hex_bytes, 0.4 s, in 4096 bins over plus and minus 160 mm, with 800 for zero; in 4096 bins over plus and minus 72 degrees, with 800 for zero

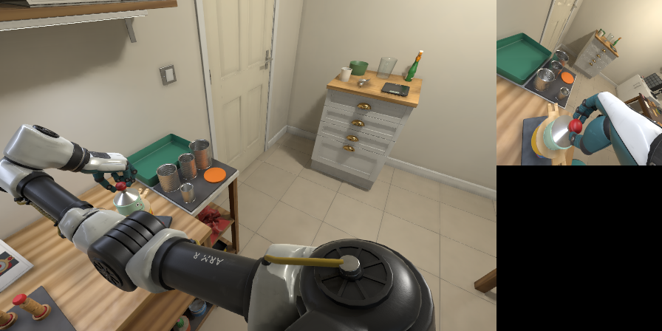R -364 451 454, 0 100 0, 67 0 74, 23, tips 16 27 124, 24 65 125, 6 64 125, -10 41 61, -21 40 55. Base. Head -51 39. Camera 1510, 1 64 77, 100 -1 0

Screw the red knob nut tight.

8097FF8008007FB7A6C8B7FB7CD80980681380D80082080D800800800800800800800800800800800
